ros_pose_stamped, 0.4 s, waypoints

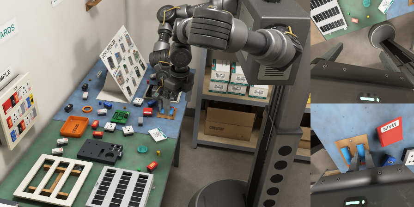R 440 -148 21, 0 0 -100, 98 -21 0, 17. L 400 255 325, 0 0 -100, -68 -74 0, 110. Base. Camera 488 1303 1045, 0 -83 -56, -100 -1 2
right_pose: {position: {x: 0.4398, y: -0.1476, z: 0.0212}, orientation: {x: 0.778, y: 0.628, z: -0.001, w: 0.002}}
right_gripper: {position: 0.0165}
left_pose: {position: {x: 0.3999, y: 0.2546, z: 0.3255}, orientation: {x: 0.932, y: -0.364, z: -0.001, w: 0.002}}
left_gripper: {position: 0.1100}
base: {forward: 0.0000, left: 0.0000, turn_left: 0.000}

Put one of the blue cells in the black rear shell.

right_pose: {position: {x: 0.4435, y: -0.1581, z: 0.0708}, orientation: {x: 0.778, y: 0.628, z: -0.001, w: 0.002}}
right_gripper: {position: 0.0000}
left_pose: {position: {x: 0.3999, y: 0.2546, z: 0.3255}, orientation: {x: 0.932, y: -0.363, z: -0.001, w: 0.002}}
